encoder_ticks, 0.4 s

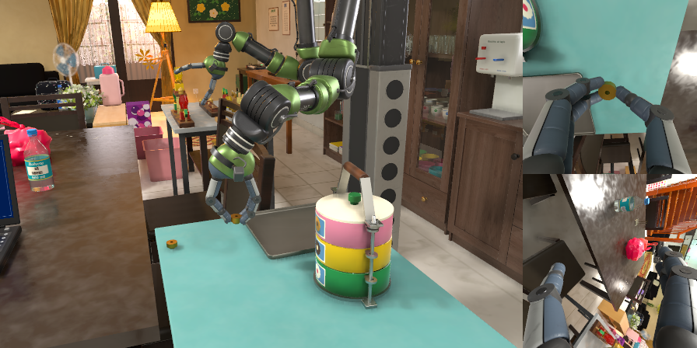R joints 12 -13 135 0 -109 0, 475 -304 1087, 79 -17 -59, 58 -12 80, 126, tips 0 -75 146, 12 74 147, -12 74 147. L joints 44 20 74 33 -70 123, 520 561 922, 0 0 -100, 99 -15 0, 14, tips 0 15 144, 12 -16 146, -12 -16 146. Torso joints 757. Base. Camera 696 1388 1288, -26 -91 -31, -96 28 -3
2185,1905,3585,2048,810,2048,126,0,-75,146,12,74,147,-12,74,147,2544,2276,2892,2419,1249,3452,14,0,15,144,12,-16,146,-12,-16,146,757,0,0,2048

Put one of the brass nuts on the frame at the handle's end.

2185,1905,3586,2048,810,2048,126,0,-75,146,12,74,147,-12,74,147,2667,2389,2807,2461,1141,3335,0,0,-2,136,12,-1,140,-12,1,140,757,0,0,2048
